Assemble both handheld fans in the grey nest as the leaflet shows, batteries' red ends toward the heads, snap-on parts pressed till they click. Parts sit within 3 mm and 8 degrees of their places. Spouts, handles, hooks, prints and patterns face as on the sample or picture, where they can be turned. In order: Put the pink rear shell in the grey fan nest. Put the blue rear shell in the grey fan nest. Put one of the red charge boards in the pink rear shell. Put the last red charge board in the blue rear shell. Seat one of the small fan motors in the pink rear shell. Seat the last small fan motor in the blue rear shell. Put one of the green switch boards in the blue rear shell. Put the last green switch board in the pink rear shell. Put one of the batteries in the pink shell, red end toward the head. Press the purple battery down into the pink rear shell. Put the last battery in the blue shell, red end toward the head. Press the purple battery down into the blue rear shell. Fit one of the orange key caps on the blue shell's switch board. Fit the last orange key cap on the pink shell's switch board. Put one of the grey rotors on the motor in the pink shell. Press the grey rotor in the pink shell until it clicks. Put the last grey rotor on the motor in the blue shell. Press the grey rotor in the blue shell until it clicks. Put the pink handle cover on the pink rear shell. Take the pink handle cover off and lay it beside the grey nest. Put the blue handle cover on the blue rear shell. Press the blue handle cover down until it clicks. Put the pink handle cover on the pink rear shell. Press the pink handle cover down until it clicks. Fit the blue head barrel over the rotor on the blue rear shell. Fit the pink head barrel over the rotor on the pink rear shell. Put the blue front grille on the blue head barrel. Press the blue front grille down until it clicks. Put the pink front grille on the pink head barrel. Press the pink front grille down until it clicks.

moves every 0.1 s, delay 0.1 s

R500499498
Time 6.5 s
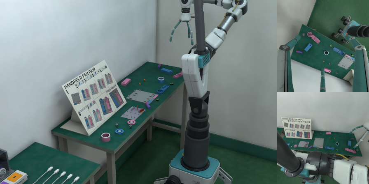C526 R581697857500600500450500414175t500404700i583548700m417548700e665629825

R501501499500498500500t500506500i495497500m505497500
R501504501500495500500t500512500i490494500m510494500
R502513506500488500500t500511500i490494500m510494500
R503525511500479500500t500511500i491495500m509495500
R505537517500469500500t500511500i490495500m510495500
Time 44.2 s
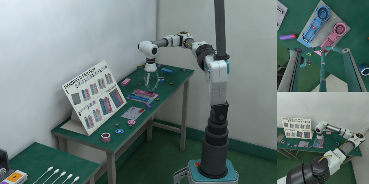C526 R517763784500600500527500596016t500486699i512507700m488507699e576695850

R484498434500462500500
R483498430500460500500
R483499429500459501500
R483499428500458501500
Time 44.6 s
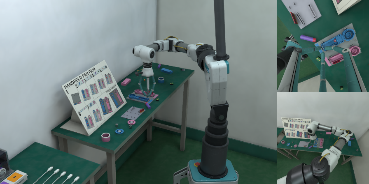C526 R511763762500600500484500599016t500486699i512507700m488507699e553701839

R483499429500459501500e441510452
R484499432500461500500e447506452
R485498438500464500500
R489499450500471500500
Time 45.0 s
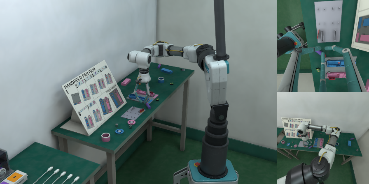C526 R505763740500600500442500582016t500486699i512507700m488507699e533703823

R492499464499479500500
R496501479499488501500
R499503490
R500503496
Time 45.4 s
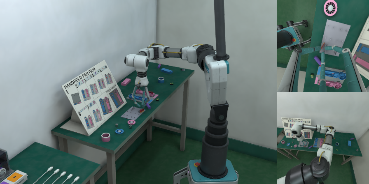C526 R503763731500600500428500570016t500486699i512507700m488507699e527704815

R501502498500499500500
hold
hold
hold
R501501499
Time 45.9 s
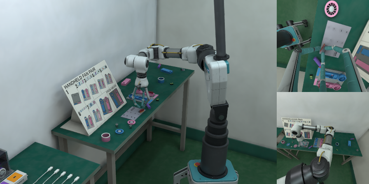C526 R503764731500600500428500569016t500486699i512507700m488507699e527705815

R501504500
R501509500
R501512500
R502512500
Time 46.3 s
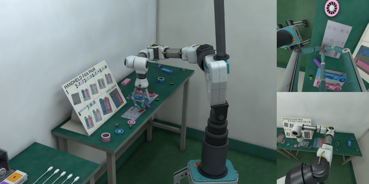C526 R503767731500600500428500569016t500486699i512507700m488507699e528706815

R501510500
hold
R501502499
hold
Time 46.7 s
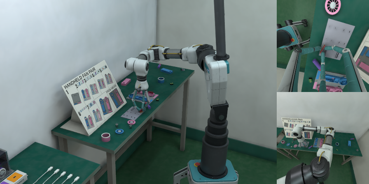C526 R503769731500600500428500569016t500486699i512507700m488507699e528707816

Rt500502500i497498500m502499500
Rt500505500i495497500m504498500
Rm504498500
Rt500505500i495497500m504498500
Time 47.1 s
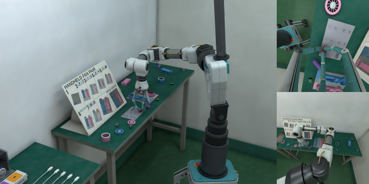C526 R503770731500600500428500569007t500490699i508505700m491505699e528707816

Rt500505500i495497500m504498500
Rt500500501i495497500m504497500
Rt500499500i500499499m504497500
Rt500503499i497498499m501499500
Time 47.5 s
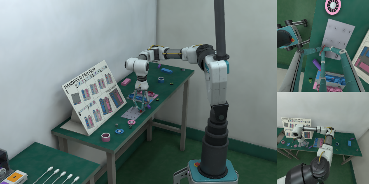C526 R503769731500600500428500569002t500490700i505503700m494504700e528707816

Rt500508497i492495496m506496497
Rt500512496i486492494m511493494
Rt500513496i485490493m515491493
Rt500512496i485490493m513492494
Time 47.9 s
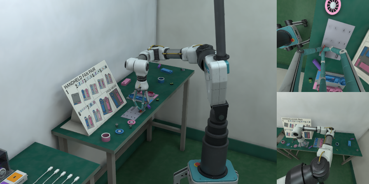C526 R503770731500600500428500569000t500493700i504503700m495503699e528707816

hold
hold
R501494499
R501488500
R502482503500503500500
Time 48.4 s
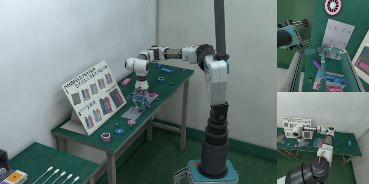C526 R503768731500600500428500569000t500493700i504503700m495504699e528706816

R503479507500507500500
R504483517500516500500
R505489527500524500500
R506494537500533500500
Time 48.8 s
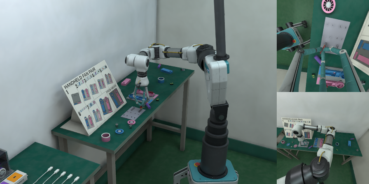C526 R504763736500600500438500579000t500493700i504503700m495504699e531704819

R508496543500539500500
R508497547501542500500
R509497548501543500500
R509497549501543500500
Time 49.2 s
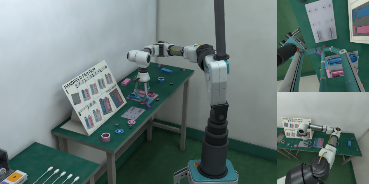C526 R506762749500600500473500596000t500493700i504503700m495504699e539703828

R509497549500543500500
R509497547500542500500
R508497544500540500500
R507500536501533500500
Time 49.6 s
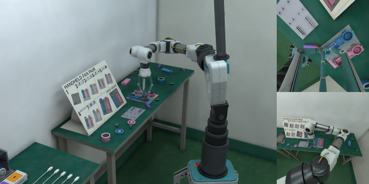C526 R509762765500600500521500598000t500493700i504503700m495504699e553701839

R505503527501525500500
R504506516501516500500
R502507508
R502506503
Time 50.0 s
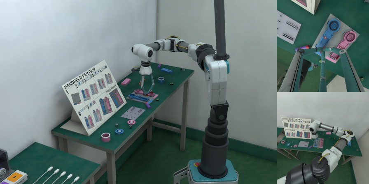C526 R510763774500600500548500588000t500493700i504503700m495504699e563699845

R501504500500501500500
R501502499
hold
R501500499
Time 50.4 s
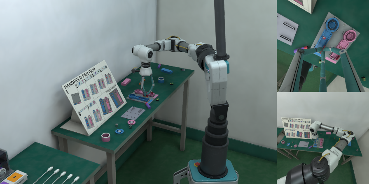C526 R510765774500600500548500587000t500493700i504503700m495504699e563700845

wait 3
R500499499
R500500499
R500502499
R501503499
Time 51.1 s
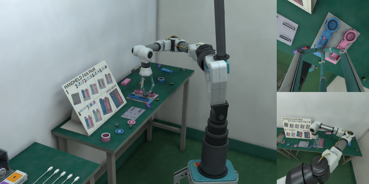C526 R510765774500600500548500588000t500493700i504503700m495504699e563700845

R501505499
R501506499i486489493
R501506499
R501505499
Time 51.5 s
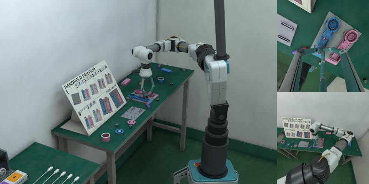C526 R510768774500600500548500588000t500493700i504503700m495504699e563700845

R501503499
hold
R501500499
hold
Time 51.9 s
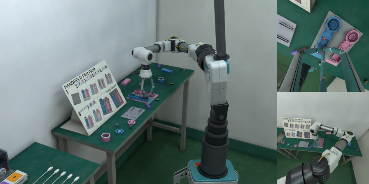C526 R510769774500600500548500588000t500493700i504503700m495504699e563701845

hold
Rt500506498i493494497m507496497
Rt500499500i500500501m500500501
R501498499i501500500m499500500
Rt500499500i501501500m499501500
Rt500499500i502501499m498501499
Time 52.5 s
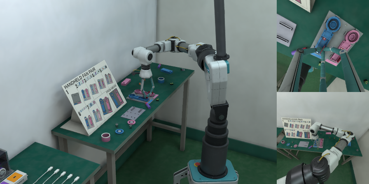C526 R510769774500600500548500588003t500491700i505504700m494504700e563701845

Rt500498500m498501500
Rt500495500i506502500m496502500
Rt500497500i505502500
hold
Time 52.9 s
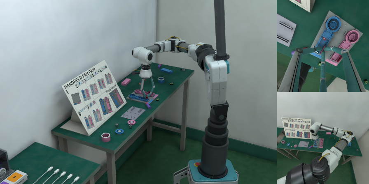C526 R510769774500600500548500588012t500487700i510506700m490507700e563701845

Rm499500500
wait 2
R501498499
R501496499
R501494499
R501493499
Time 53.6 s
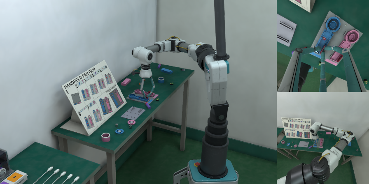C526 R510768774500600500548500588013t500487700i511507700m489507700e563700845

R501494499
hold
hold
hold
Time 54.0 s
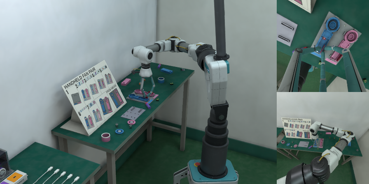C526 R510767774500600500548500588013t500487700i511507700m489507700e563700845

R501494499
R500489497t500498500i502501500m498501500
R499486491t500495500i505502500m495502500e494495498
R496487482i504502500
R493491468
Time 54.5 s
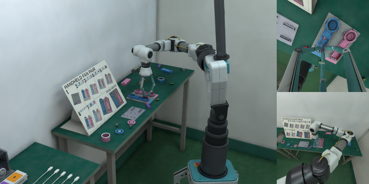C526 R510764773500600500548500588020t500483700i515508700m486508700e561699844

R489495456
R487498445
R485499439
R485499436
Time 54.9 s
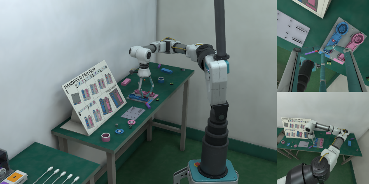C526 R506763759500600500548500588023t500482700i516509700m484509700e546703834

R484500435
R484500434e454507451
R485500434e457503449
R485499434e461503448
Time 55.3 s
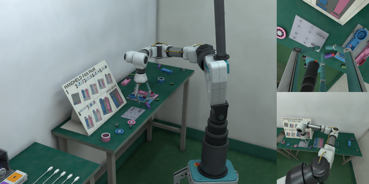C526 R500763738500600500548499588023t500482700i516509700m484509700e529705817

R485499434
R484500435
R484500435
R484499435
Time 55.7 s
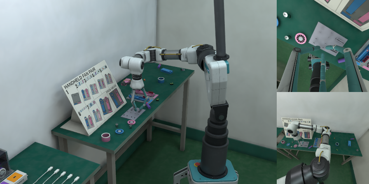C526 R494763717500600501548499588023t500482700i516509700m484509700e517706798

R485500435
R486500437
R487500442
R489500453
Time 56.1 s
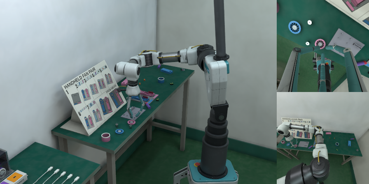C526 R489763697501600501548499587023t500482700i516509700m484509700e510706778

R492501465
R495504479
R498506489
R500505495
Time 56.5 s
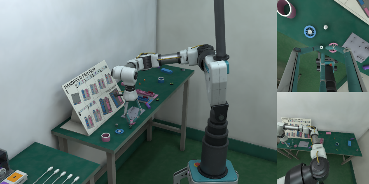C526 R486764686500600501548500588023t500482700i516509700m484509700e509705770

R501504498
hold
hold
hold
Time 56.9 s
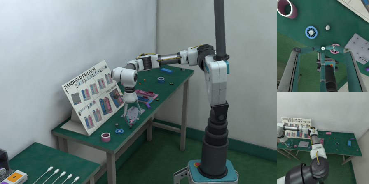C526 R486766685500600500548500588023t500482700i516509700m484509700e509706770

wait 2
R501501500
R501503500
R502508500
R502511500
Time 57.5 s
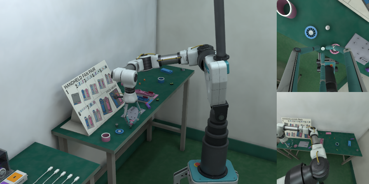C526 R486767685500600500548500588023t500482700i516509700m484509700e509706770

R502511499
R502509499
hold
hold
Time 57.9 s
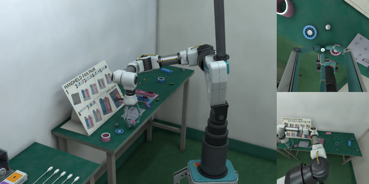C526 R486771685500600500548500588023t500482700i516509700m484509700e510708770

R501500500
Rt500504500i497499500m503499500
Rt500506500i495497500m505497500
R501499499t500506500
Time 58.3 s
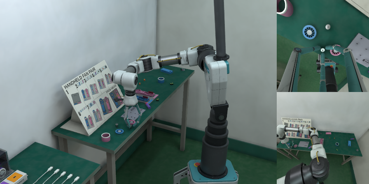C526 R486771685500600500548500588017t500486700i513508700m487508700e510708771

Rt500506500i495497500m505497500
Rt500502499i498499499m502499499
Rt500507497i491495496m509495496
Rt500513495i484491493m516491493
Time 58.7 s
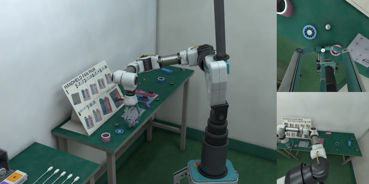C526 R486771685500600500548500588012t500488700i511507700m489506700e510708770

Rt500516493i480488491m519489491
Rt500515494
hold
hold
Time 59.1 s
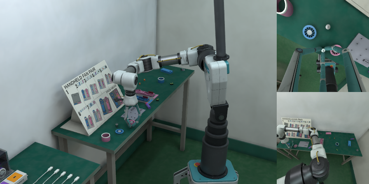C526 R486771685500600500548500588010t500490699i511507699m490506699e510708770

R501494499
R501489500
R501483503
R502480508
R503483520
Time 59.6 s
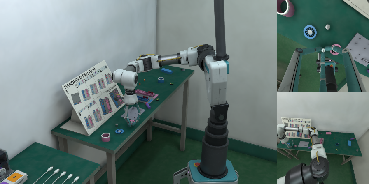C526 R486768686500600500548500588010t500490699i511507699m490506699e509707771

R504489533
R505494548
R506496558
R507497564
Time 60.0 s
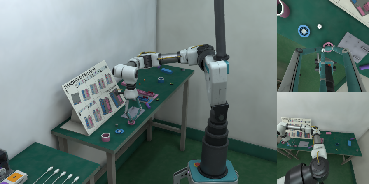C526 R487764697500600500548500588010t500490699i511507699m490506699e512706784

R508497567
R508497568500500499500
R508497568
R508498568
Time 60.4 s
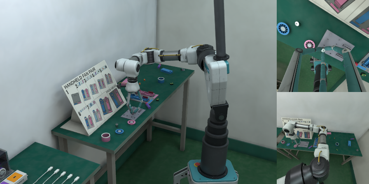C526 R490763719500600499548501588010t500490699i511507699m490506699e520705805

R508497568
R508497568t500513496i479488491m519489492
R507497568
R507497568
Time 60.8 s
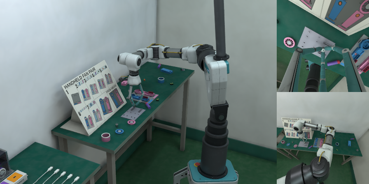C526 R492763742500600499548501588010t500490699i511507699m490506699e533704823

R507497568
R508497568
R508497568
R508497568501500500500
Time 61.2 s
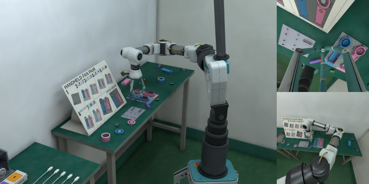C526 R494763764500600499548501587010t500490699i511507699m490506699e549701837

R508497568
R507497566
R507497563
R506500553
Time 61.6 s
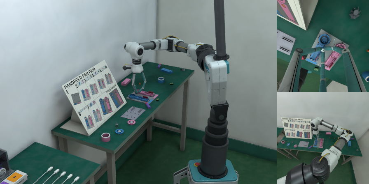C526 R496762784500600500548500588010t500490699i511507699m490506699e561698844

R505503542
R503506526
R502508514
hold
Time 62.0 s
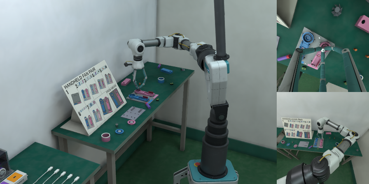C526 R498763800500600500548500587010t500490699i511507699m490506699e572696849

R501504501
hold
R501501499
hold
